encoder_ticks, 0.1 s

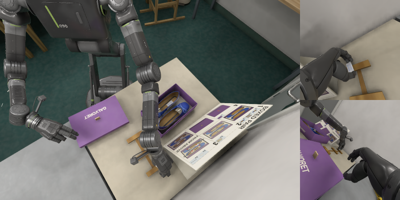R joints 34 22 -35 86 87 -48 -54, 518 0 133, 21 54 -82, 29 76 58, 46, tips 15 16 124, 24 78 125, 6 78 126, -10 40 66, -21 39 59. L joints 47 24 -23 48 9 -60 52, 650 408 25, 7 -7 -99, -73 -68 0, 36, tips 15 -21 124, 24 -71 125, 6 -73 125, -10 -41 63, -22 -39 57. Torso joints 351. Base. Camera 689 354 902, -42 1 -91, -1 100 1
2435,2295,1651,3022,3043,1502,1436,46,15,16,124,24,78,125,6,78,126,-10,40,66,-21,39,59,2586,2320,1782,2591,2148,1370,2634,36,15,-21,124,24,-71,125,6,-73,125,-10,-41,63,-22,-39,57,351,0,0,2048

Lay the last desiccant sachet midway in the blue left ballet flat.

2435,2295,1651,3022,3043,1502,1436,47,15,16,124,24,78,125,6,77,125,-10,40,66,-22,39,59,2586,2324,1785,2604,2151,1358,2631,21,15,-23,124,24,-71,125,6,-70,125,-10,-41,64,-21,-39,56,351,0,0,2048
